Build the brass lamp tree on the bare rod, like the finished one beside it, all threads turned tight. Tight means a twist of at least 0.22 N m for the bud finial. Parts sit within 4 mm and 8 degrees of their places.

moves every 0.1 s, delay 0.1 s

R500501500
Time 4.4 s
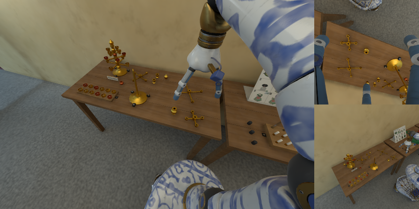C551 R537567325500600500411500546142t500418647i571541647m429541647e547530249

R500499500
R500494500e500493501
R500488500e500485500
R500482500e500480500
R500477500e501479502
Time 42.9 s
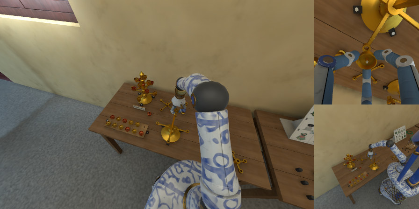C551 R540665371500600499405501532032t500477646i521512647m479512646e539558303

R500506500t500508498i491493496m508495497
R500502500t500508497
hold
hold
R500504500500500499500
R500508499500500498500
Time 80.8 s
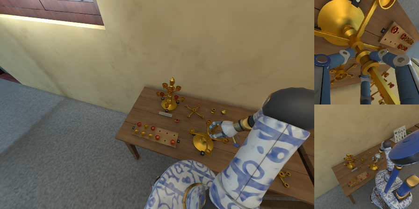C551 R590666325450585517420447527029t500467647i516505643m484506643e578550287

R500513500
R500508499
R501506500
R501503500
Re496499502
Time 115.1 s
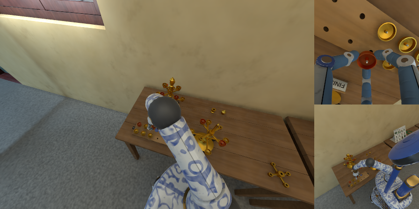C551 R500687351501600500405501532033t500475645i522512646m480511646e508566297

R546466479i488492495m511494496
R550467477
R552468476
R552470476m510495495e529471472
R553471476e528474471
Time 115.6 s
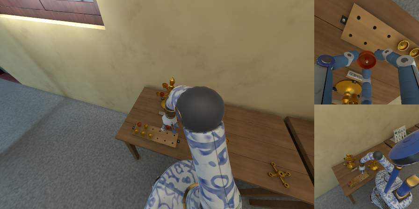C551 R525668339500600501405500533032t500476646i522512646m480511646e524547285

R553472476e530477470
R554473476e530480469
R553475476
R552477476
R548482478
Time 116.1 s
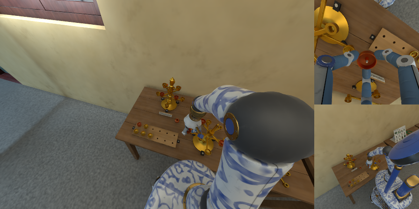C551 R554653325500600501405500533032t500476646i522512646m480511645e540535269

R540488482
R530496488
R521504491
R512509495i489491494m509495496
R505510498
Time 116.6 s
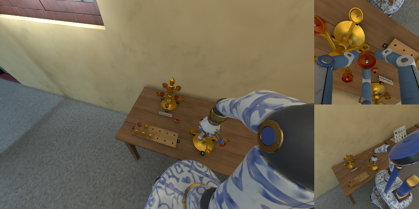C551 R570650317500600500405500532032t500476646i522512646m480511645e548532261

R501507500t500508497i491492495m507496497
R500504500t500506498i493494497m505498499
hold
Rm505497498
Rt500507497m506496497
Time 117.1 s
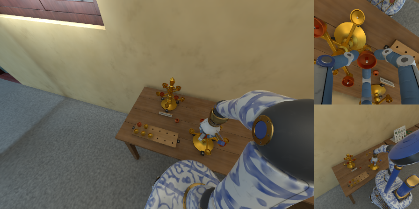C551 R571652316501600500405501533033t500475646i522511646m480511646e547533263

R500502501
R500505501500500499500i491494496
R500509501t500508497m506496497
R500511501i491493496
R500512500
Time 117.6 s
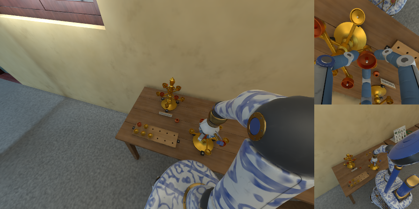C551 R571654317502600500405502533033t500475646i522512646m480511646e547533265

R500511500
R500510500
R500508500
R500506500
hold
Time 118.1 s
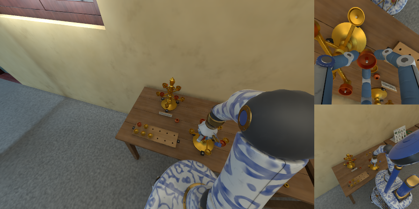C551 R571659317502600500405502533033t500475646i522512646m480511646e546535270

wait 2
Rt500504499i496496498m503498499
Rt500499500i499500500m501500500
R500500500i501500500m499500500
R500499500t500499500i501501500m499501500
R500495500t500498500i502501500m498501500
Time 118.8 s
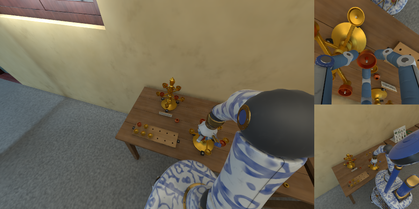C551 R571659317502600500405502533035t500474646i523512646m479511646e546535270

R500491500m498501500
R497488503i502501500m497502500
R492488508t500499500i501501500m497502500
R481494517500498500500t500499500i501501500
R470501525500496500500t500499500i501501500m498502500e485505512
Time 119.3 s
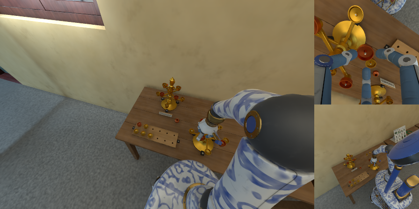C550 R569654319502600500405502533041t500471646i525514646m476513646e546534266

R459507531500492500500t500499500
R452511534500488500500
R449514533500485501500
R447516531500483501500
R446517529500480501500e477517522
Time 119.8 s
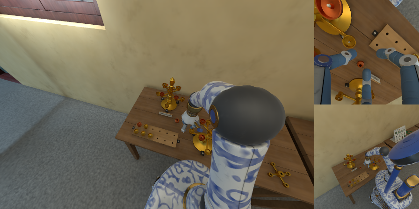C551 R547657335502600499401502515044t500470646i526514646m474515646e536539278

R447517527501478501500e477518520
R446518525501477501500e478519519
R445519523501477501500
R444520521500477501500
R445520519500478501500
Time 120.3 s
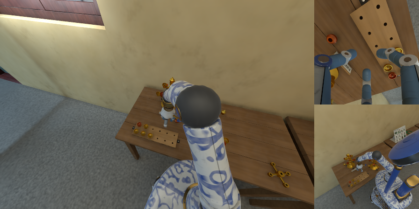C551 R518666350502600499403502475044t500470646i526515646m474515646e523550290

R444521517501480502500
R443522514501481502500e475529513
R442524512501483501500
R443526510501486501500
R450526508501491501500
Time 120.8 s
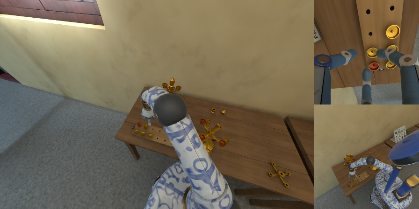C551 R487678359502600499419501442044t500470646i526515646m474515646e510567299

R460524505501494501500
R473524502
R486524501
R496523501
R500522501
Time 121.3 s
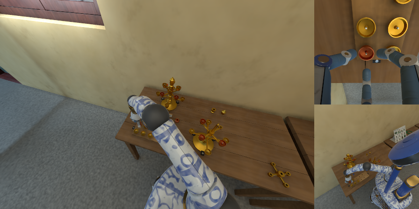C551 R468690362501600500425501434044t500470646i526515646m474515646e501583303

R500517501
R500511500
R501506500
hold
hold
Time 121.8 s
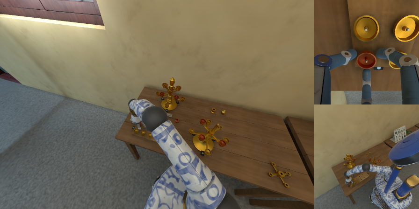C551 R468698362501600500425501434044t500470646i526515646m474515646e500588305

hold
Rt500505500i495498500m504498500
Rt500510500i490495500m509495500
Rt500505500i496498500m504497500
Rt500503499i496497498m504497499
Rt500506497i491495495m509495496
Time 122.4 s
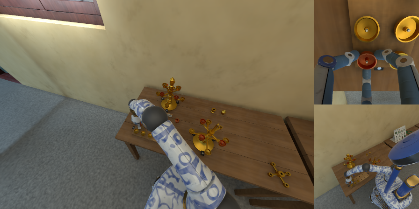C551 R468698362501600500425501434035t500476647i522513647m478513647e500588305

Rt500510496i487492494m513493494
R500497500i488493494
R500492500
R502487500i488494495
R504483502
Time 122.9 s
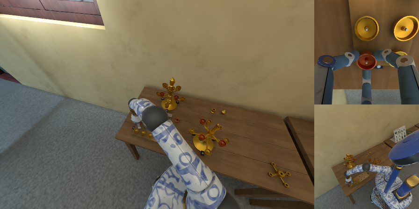C551 R468696362501600500425501434032t500476646i521511646m479512646e500587304

R513480505e506483497
R525477510
R537475513500502500500
R548474515500503500500
R553473514500504500500
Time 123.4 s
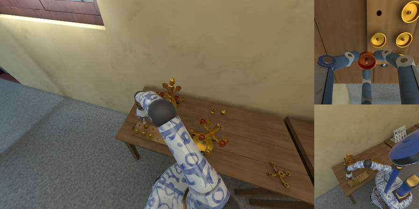C551 R482683367500600501424501435032t500476646i521512646m479512646e507577304

R556473512499505500500
R557473509499506499500
R558474506500506499500e526477494
R559475503500507500500e525478492
R559475501500508500500
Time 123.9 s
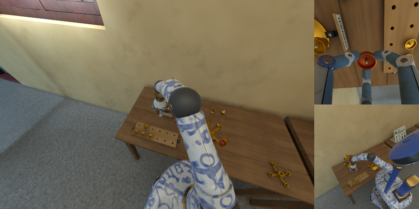C551 R512668371500600500417501444032t500476646i521512646m479512646e523564303

R559475499499508499500
R558477495499508499500
R558478492500508499500
R559477490500509500500
R559478487499509500500
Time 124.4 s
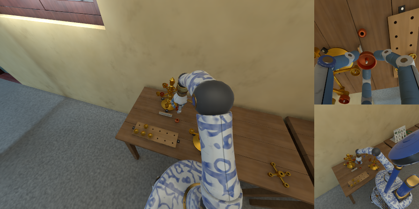C551 R545655368500600501410501457032t500476646i521512646m479512646e537553298

R558480484499508499500e519486486
R557482482500507499500e517487485
R556483479500507500500e519488485
R557485475499507500500e519489484
R557487472499506499500e518490484
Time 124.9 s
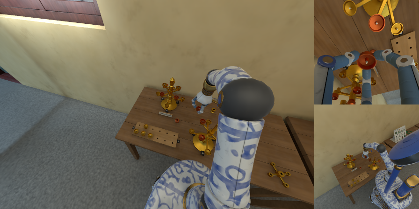C551 R576644358500600500404500471032t500477646i521512646m479512646e549546290

R554492469500505499500e517491484
R552497466500505500500e517492486
R546505467
R536514472499502499500
R524520480
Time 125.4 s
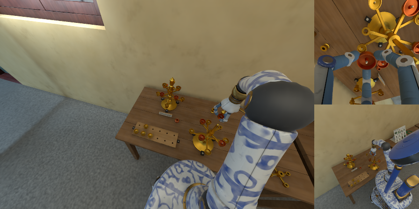C550 R603642340500600500402500479032t500476646i521512646m479512646e559542283

R512523489
R505520495
R501514498500500500500
R500508500
R500504500
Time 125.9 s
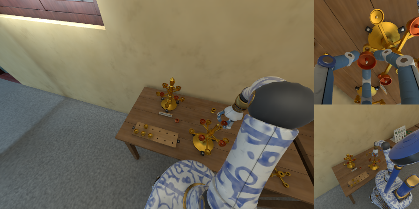C551 R608652335500600499402500480032t500477646i521512646m479512646e563544285

hold
Rt500509496i489494496m512493494
hold
R500503499
R500507498502500499500
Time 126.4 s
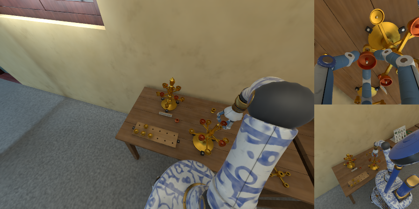C551 R608652335500600500402500480032t500477646i521512646m479512646e563544285

R500510498
R500511499
R500512500
R500512500
R499510500
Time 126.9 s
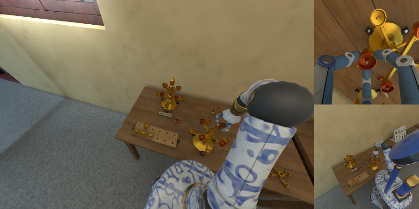C551 R608657335501600501402501480032t500477646i521512646m479512646e564545286

R499508500
R500505500
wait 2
Rt500506497i491496496m509495496
Rt500502499i497498499m503498499
Rt500499500i501500500m499500500
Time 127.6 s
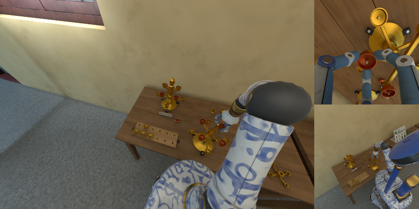C551 R608660335501600501402502480032t500477646i521512646m479512646e565546288

R500500500t500499500i501501500m499501500
R500496500t500499500i502501500m499501500
R500490500t500498500i502501500m498501500
R498484504t500494500i505503500m495503500
R495479510t500490500i508505500m492505500
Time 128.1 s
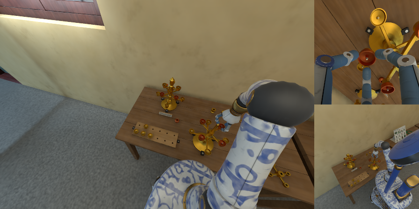C551 R608657335501600501402502480038t500474646i524513647m476514646e564545286

R486477522t500491501e487498500
R477480533500499500500
R468487540499498500500i502502500m498501500
R461495542499498500500t500499500
R455505539500498501500m499500501
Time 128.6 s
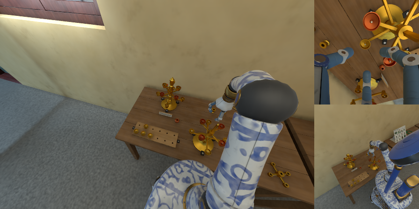C551 R597646351502600500402502478057t500464647i532518647m469518646e558545288

R452514535500497501500
R452522529500497500500e480515519
R451529524500497500500e478517519
R453535518501498501500e480517517
R456539514501498501500
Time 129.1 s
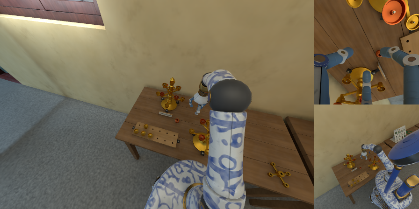C551 R571656368501600499404501473058t500463647i532519647m468519647e549554300

R460543510500498501500
R464544506500498500500
R472542503
R481536501501499501500
R489529500
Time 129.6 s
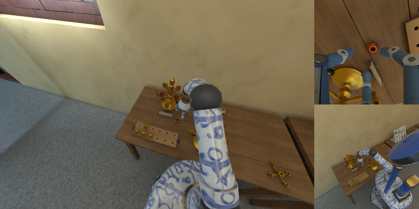C551 R552679372501600499405501470058t500463647i532519647m468519647e540565309

R495523499
R498517499
R500510500
R501505500
hold
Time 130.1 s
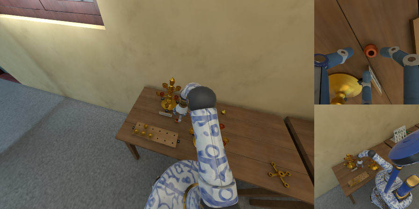C551 R549688372500600500405500470058t500463647i532519647m468519647e540571313

hold
hold
R500505500
R500511500
R500518500e496510505
R500522500
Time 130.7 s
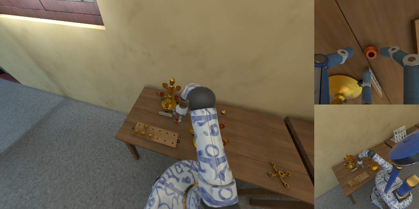C551 R550690372500600500405500470058t500463647i532519647m468519647e540573314

R500522500500500499500
R500518500
R500512501
R500508500
hold
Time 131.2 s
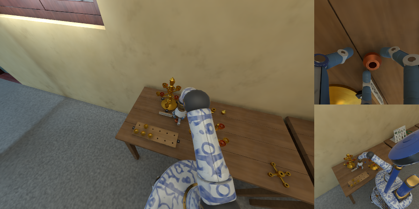C551 R550700372501600499405501470058t500463647i532519647m468519647e539579317

hold
hold
Ri494496502m507496502
Ri488493498m512493498
Ri485491495m515491495
Ri485491494m515491494
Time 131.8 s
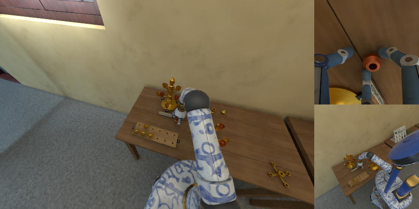C551 R550701372501600500405501470050t500463647i527516647m473515648e539580317

Ri485493494m515493494
Ri484495493m516496493
Ri484498494
Rm516499494
hold
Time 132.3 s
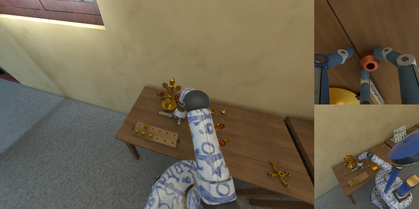C551 R550701372501600500405501470041t500463647i523509645m477508645e539580317

hold
R500496500
R500490500
R501480499
R503470497
R506459494500502500500
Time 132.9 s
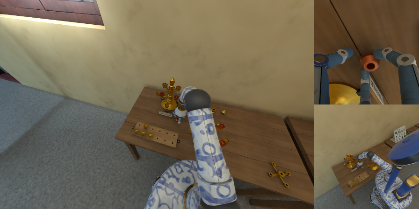C551 R550696372501600500405501470042t500463647i523509645m477508645e539576315

R510453489500503500500
R515450484499505500500e503463474
R519450479499506500500e504463471
R522452476499507500500e507464469
R525454474499508500500e508467467
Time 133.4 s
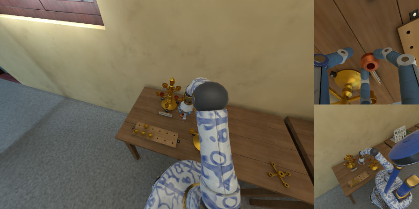C551 R556671365501600500403501477042t500463647i523509645m477508645e541558303

R526455473499509500500
R527457472499509500500
R529458470499509500500
R529460469499509500500
R529461468499508500500
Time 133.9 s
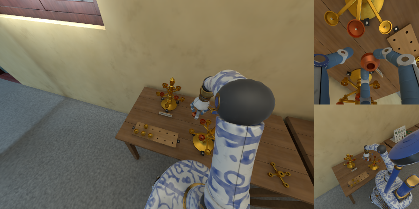C551 R570647350501600500400501493042t500463647i523509645m477508645e546542285

R531463468499507500500
R530466469499506500500
R528471471499504500500
R524478474499503499500
R520486479
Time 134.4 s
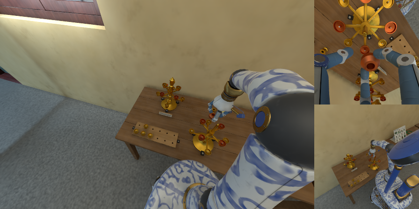C551 R585627333500600500400500505042t500463647i523509645m477508645e551534266

R514496486
R509505491
R505508495
R502508499
R500505500
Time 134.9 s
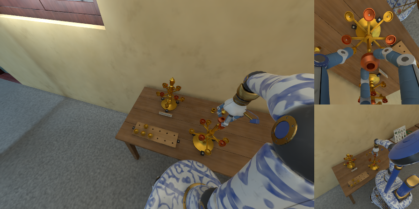C551 R591625326501600499400501506042t500463647i523509645m477508645e553532261

hold
hold
R500505500500500503500
R500509500500500505500
R500511500
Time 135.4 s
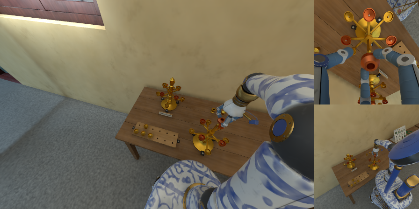C550 R591627326499600499400499506042t500463647i523509645m477508645e553533263

R500511500500500501500
R500511500
R500513500
R500519499
R500525500e498504513
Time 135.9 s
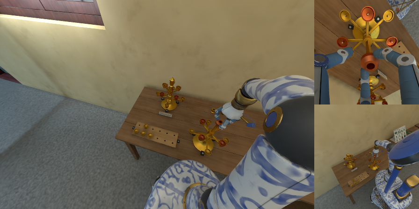C551 R591633326496600499400496506042t500463647i523509645m477508645e553534266

R500530500e498506517
R499533500
R500530500
R500525499
R500519499
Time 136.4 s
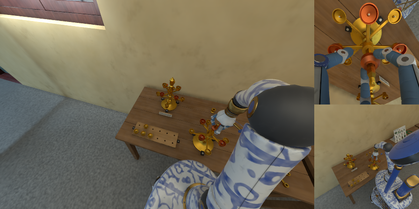C551 R591649326496600499400496506042t500463647i523509645m477508645e554537275

R500515500
R500511500
R500506500
R500503500
hold
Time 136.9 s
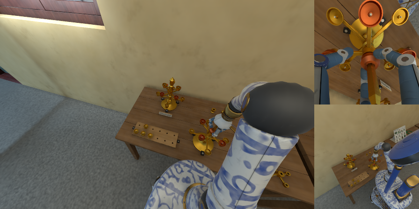C551 R591656326496600499400496506042t500463647i523509645m477508645e555540280

hold
Ri489497496m511497496
Ri496499499m504500499
R500500500i500501500m500501500
R500499500t500498500i501501500m499502500
R500496500t500497500i501502500m499502500
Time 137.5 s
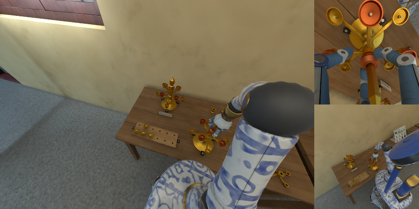C551 R591656326496600499400496506043t500463647i524509645m476508645e555540280

R501491500t500497500i502502500m499501500
R502486499t500497500i502502500m498501500
R506485499t500499500i506505501m494505501
R518490497t500502500i505506501m494507501
R531496495500501500500t500504500i504505501m495507501
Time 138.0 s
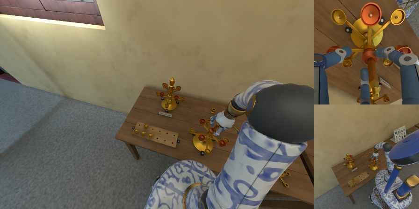C550 R592650326496600499400496506051t500459647i528512646m473511646e555538276

R544503491500504500500t500503500i502503501
R552508487500506500500i501502500e520510514
R556512484501507501500e524513515
R558514482501509501500i501501500
R557515479501511500500m500501500
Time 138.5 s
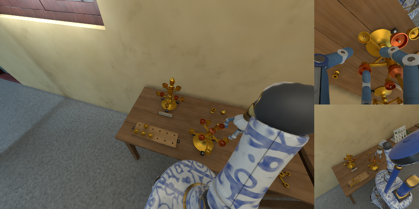C551 R616652319495600500401495514057t500463647i531518646m468518646e565542282

R556516478501512500500
R555517476501513500500
R554517475501514501500e536521505
R554518473501515501500e537524503
R552519472501514501500e538525498
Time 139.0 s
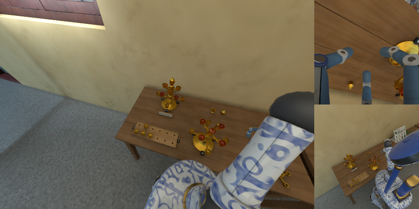C551 R646660306493600503407492536058t500463647i532518647m468518646e585553286

R551520470501514500500e539527493
R551520468501514500500e539529490
R549520467501512501500e538531487
R547521467501511501500
R546523465500510500500
